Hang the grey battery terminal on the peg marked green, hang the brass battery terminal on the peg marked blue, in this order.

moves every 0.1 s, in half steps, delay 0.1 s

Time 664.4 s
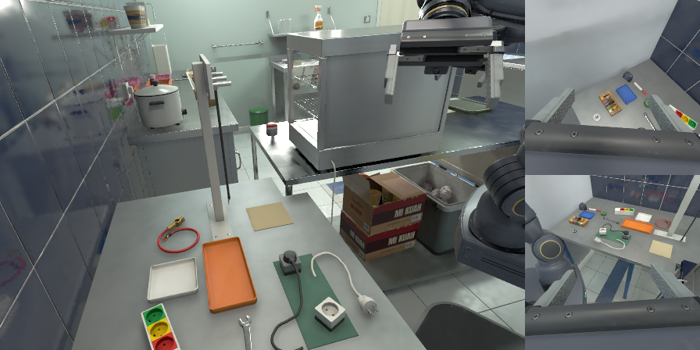C527 R644547494433549444433493574110e751514490 L559522354471559425407500536110e650508382

B504505488
B508509477
B512513467
B515518457
B518522448
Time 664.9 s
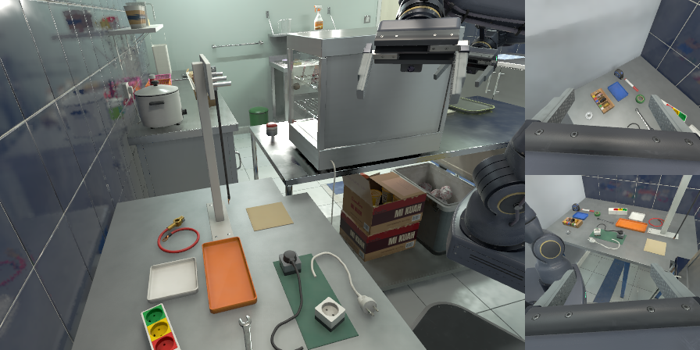C527 R643547497429549449439493579110e750514485 L548522363465559427410500543110e643508384

B521524440
B524527431
B526529426
B529531420
B530533417
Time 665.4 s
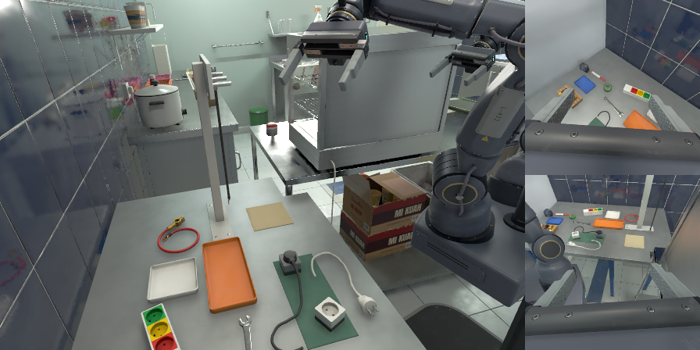C527 R641547505419549467459493591110e743514470 L518522396449559437422500563110e617508394

B531533415
B531534414
B531533415
B530532417
B529531419
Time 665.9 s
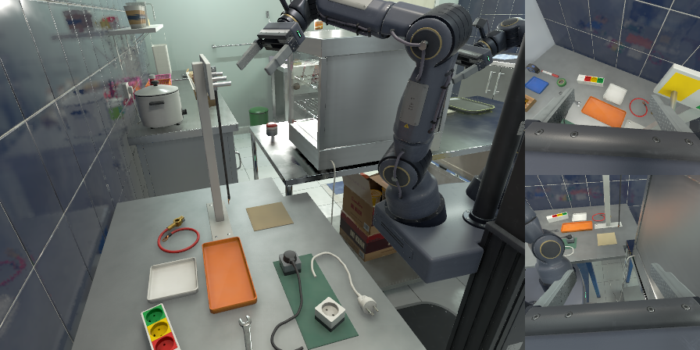C527 R642547516413549492487493599110e729514452 L492523448433559455444500583110e586508417

B527530424
B524528430
B521524439
B519522446
B516518455
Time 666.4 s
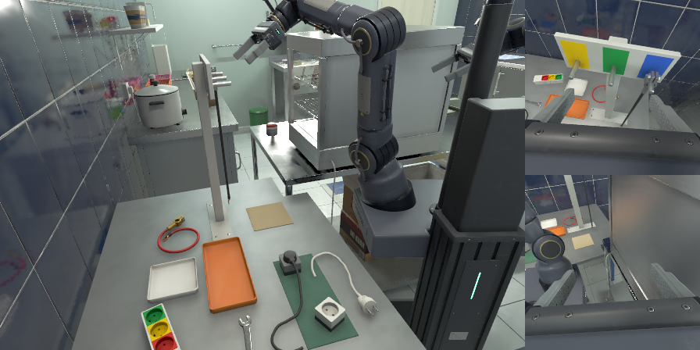C527 R645547524414549514512493599110e713514440 L483523496424559473466500594110e566508443

B512514465
B508509476
B504506487
hold
hold
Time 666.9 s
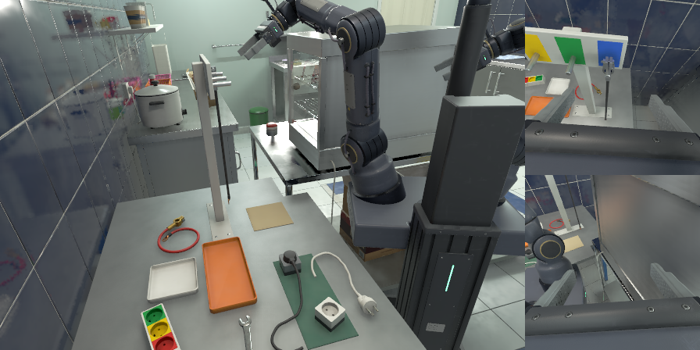C527 R646547527416549522521493597110e705514437 L483522514422559480475500597110e559508456

hold
hold
hold
L480510491502500496482
L461522484504500491460
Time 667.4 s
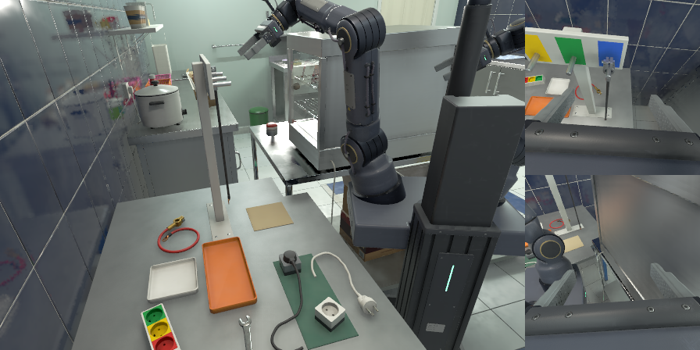C527 R646547527416549522521493598110e705514437 L483523514422559480475500597110e559508456

L448532478503498486500
L446534478503498486460
L444532476504500488460
L444532476504500488468
L452528481504500491500
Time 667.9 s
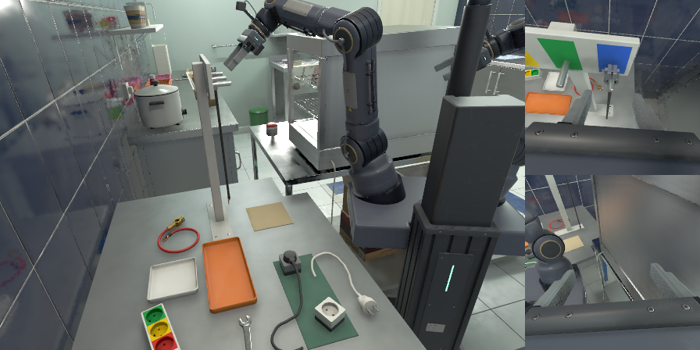C527 R646547527416549522521493598110e705514437 L469531508429568481474500597053e558507459

L460522485501500494500
L467516490
L473512491
L482508495
hold
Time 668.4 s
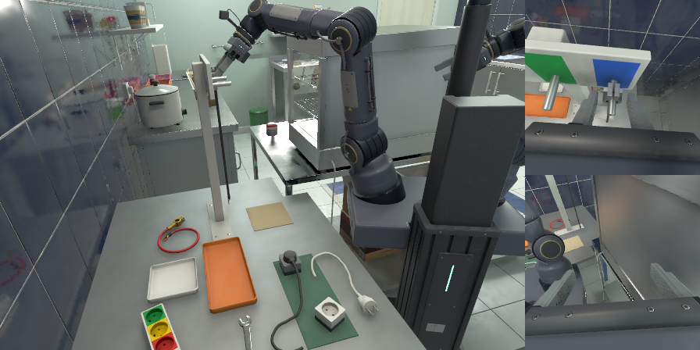C527 R646547527416549522521493598110e705514437 L460536505432571482474500597042e555507462

hold
L502498499500500500460
L502498499500500500460
L502500499500500500460
hold
L500498500500500500466
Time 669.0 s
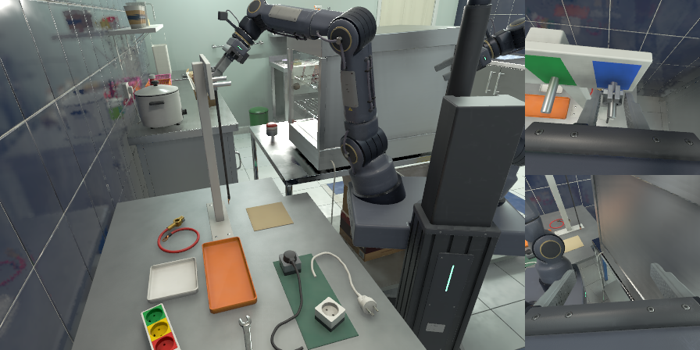C527 R646547527416549522521493598110e705514437 L459536505432571482474500597027e555507463

L500498500
hold
hold
hold
hold
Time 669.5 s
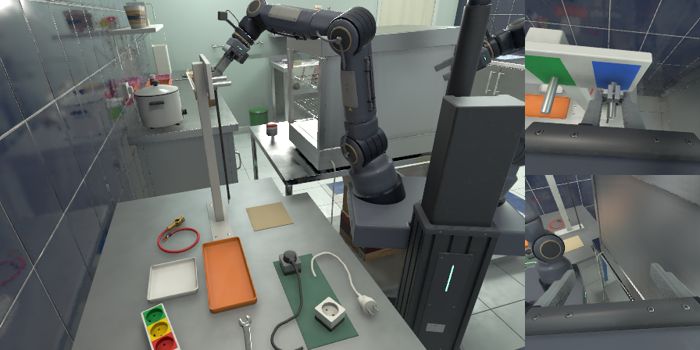C527 R646547527416549522521493598110e705514437 L459536505432571482474500597027e555507463

hold
L502498499
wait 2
L517494504
L533492507
L551494513
L560496512
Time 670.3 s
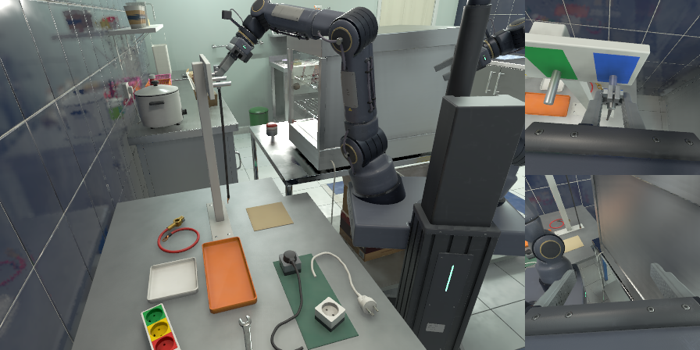C527 R646547527416549522521493598110e705514437 L463536506432571482474500597027e556507461

L565498501
L561498485
L548498460
L535498440
L525498427
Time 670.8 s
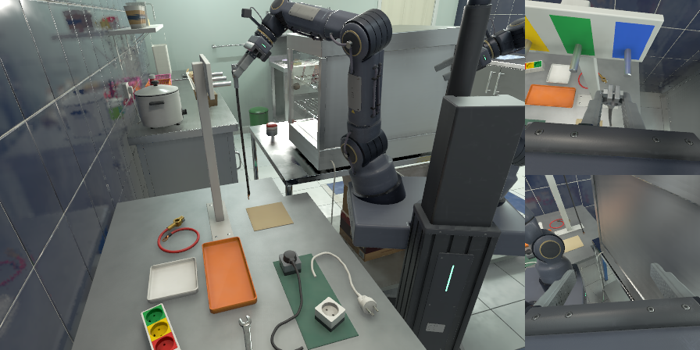C527 R646547527416549522521493598110e705514437 L477535503431571482474500597027e561509452

L518498427
L500498441
L484498460
L485500484
hold
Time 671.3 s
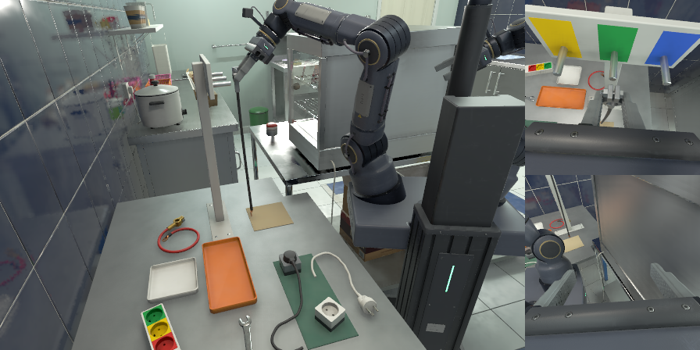C527 R646547527416549522521493598110e705514437 L478535488432571482474500597027e567512441

L500498500
hold
hold
hold
hold
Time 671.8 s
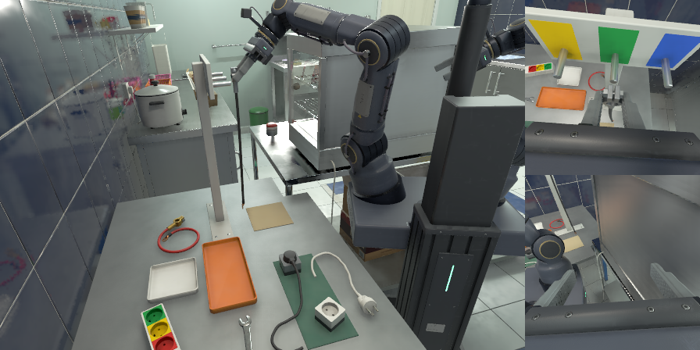C527 R646547527416549522521493598110e705514437 L477535488432571482474500597027e567512441

hold
hold
hold
hold
hold
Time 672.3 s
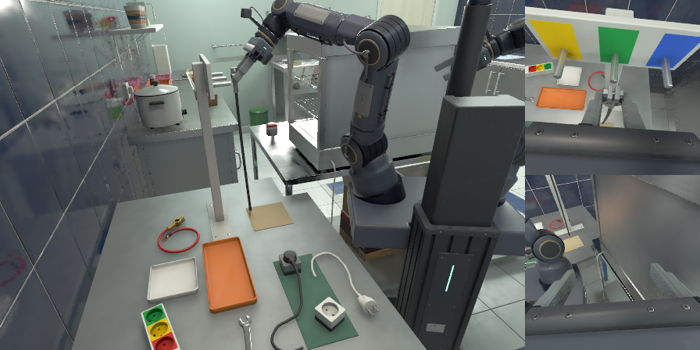C527 R646547527416549522521493598110e705514437 L477535488432571482474500597027e567512441

hold
hold
hold
hold
hold
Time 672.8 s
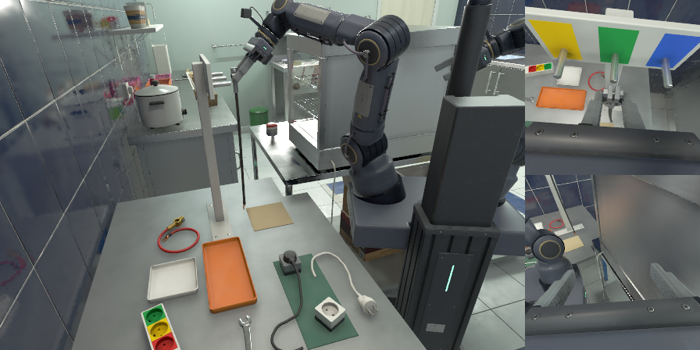C527 R646547527416549522521493598110e705514437 L477535488432571482474500597027e567512441

hold
hold
hold
hold
hold
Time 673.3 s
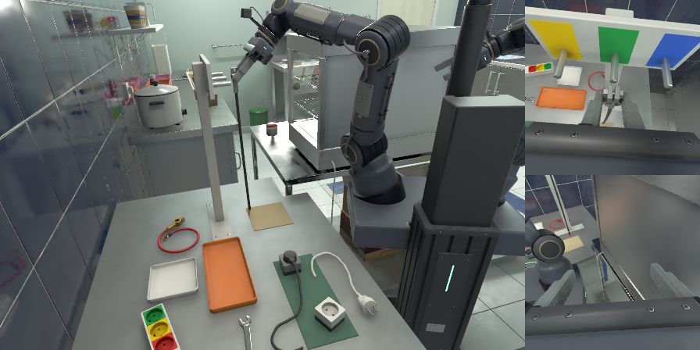C527 R646547527416549522521493598110e705514437 L477535488432571482474500597027e567512441

hold
hold
hold
L491496496
L481496493
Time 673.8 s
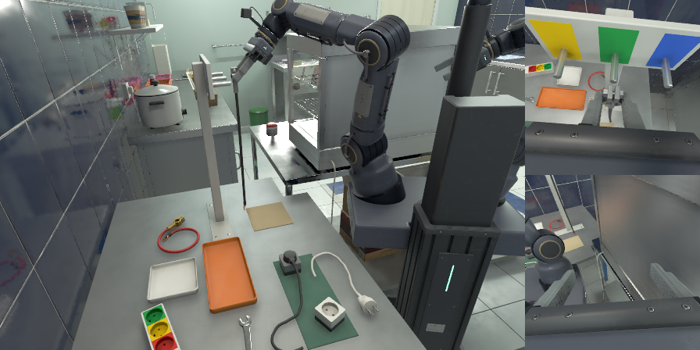C527 R646547527416549522521493598110e705514437 L477535488432571482474500597027e567512441

L476498492
L475498494
L471498492
L466498491
L463498490
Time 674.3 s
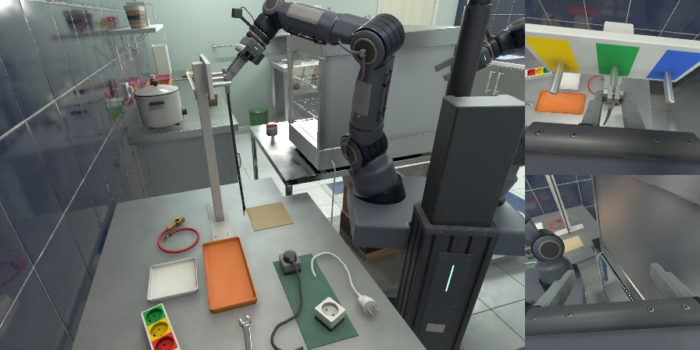C527 R646547527416549522521493598110e705514437 L471535486432571482474500597027e565511443

L466498491
L479502492
L492504498
L500502500
hold
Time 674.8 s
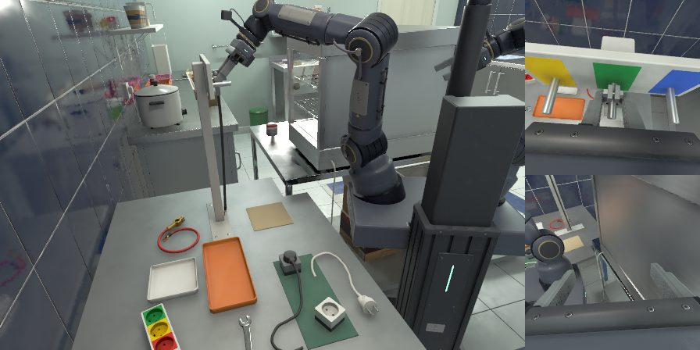C527 R646547527416549522521493598110e705514437 L464536485432571482474500597027e563511446

hold
hold
hold
hold
hold
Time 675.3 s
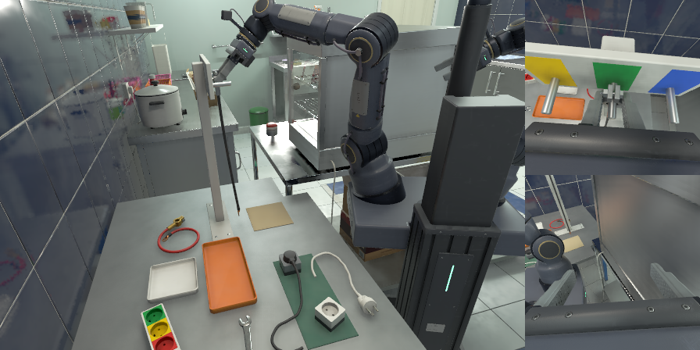C527 R646547527416549522521493598110e705514437 L464536485432571482474500597027e563511446

hold
hold
hold
hold
hold
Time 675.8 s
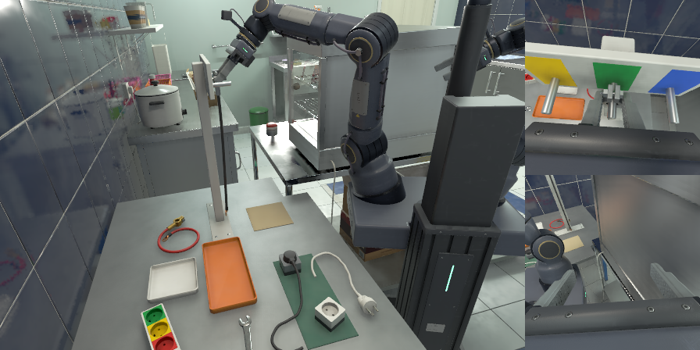C527 R646547527416549522521493598110e705514437 L464536485432571482474500597027e563511446

hold
hold
hold
hold
hold
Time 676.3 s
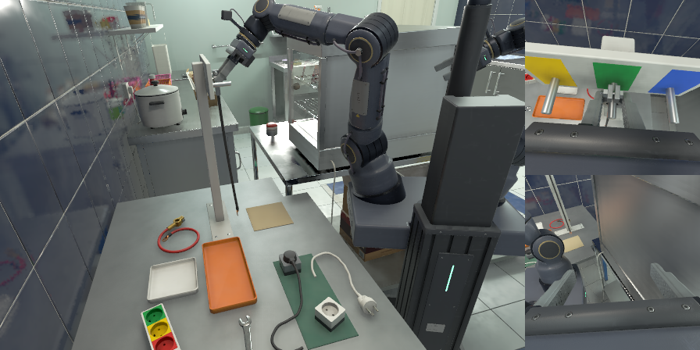C527 R646547527416549522521493598110e705514437 L464536485432571482474500597027e563511446

hold
hold
hold
hold
hold
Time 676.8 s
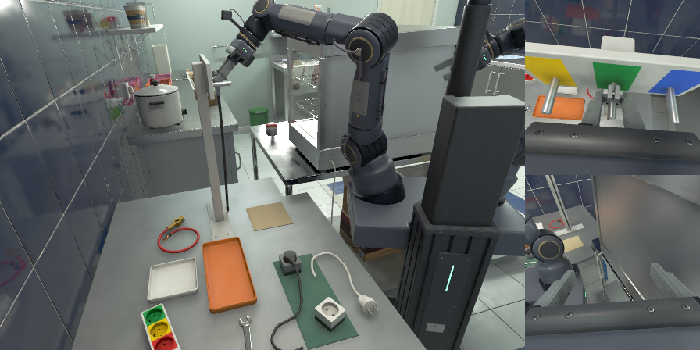C527 R646547527416549522521493598110e705514437 L464536485432571482474500597027e563511446

hold
hold
hold
hold
hold
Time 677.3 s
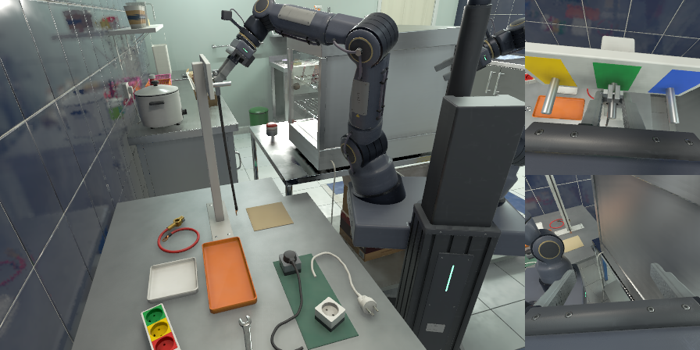C527 R646547527416549522521493598110e705514437 L464536485432571482474500597027e563511446

hold
hold
hold
hold
hold
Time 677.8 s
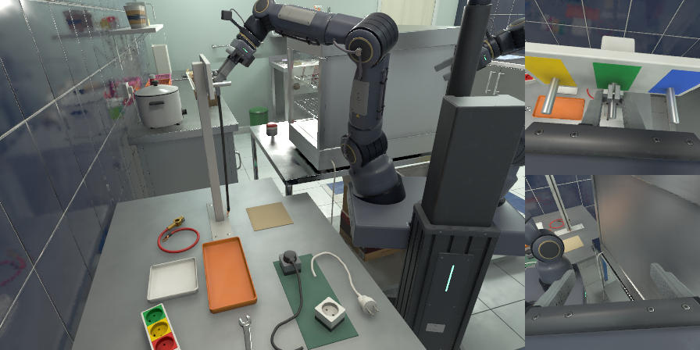C527 R646547527416549522521493598110e705514437 L464536485432571482474500597027e563511446

hold
hold
hold
hold
hold
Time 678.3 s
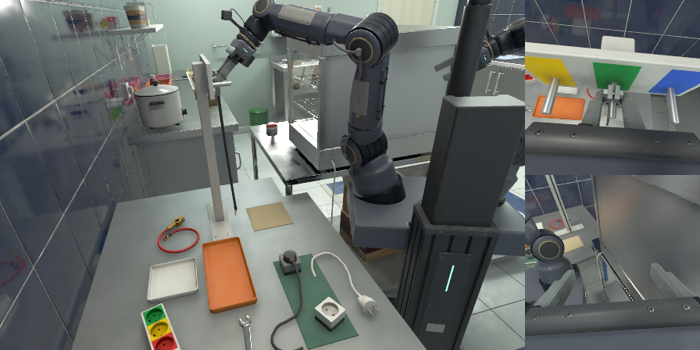C527 R646547527416549522521493598110e705514437 L464536485432571482474500597027e563511446

hold
hold
hold
hold
hold
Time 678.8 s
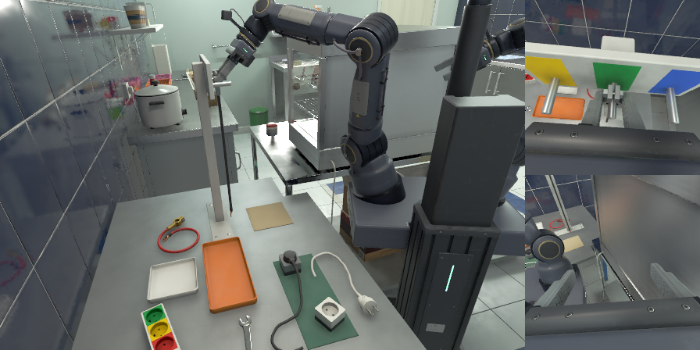C527 R646547527416549522521493598110e705514437 L464536485432571482474500597027e563511446

hold
hold
hold
hold
hold
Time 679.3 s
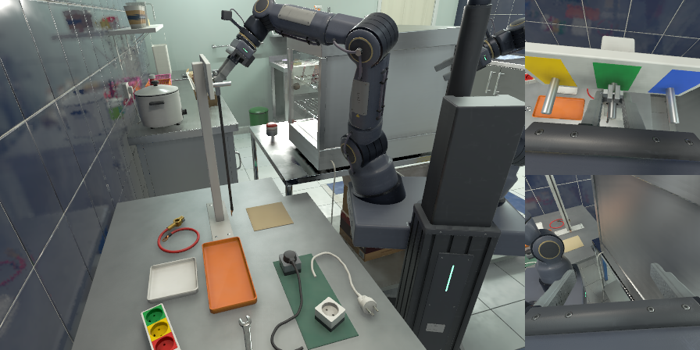C527 R646547527416549522521493598110e705514437 L464536485432571482474500597027e563511446

hold
L502500499500500500529
hold
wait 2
L501498502
hold
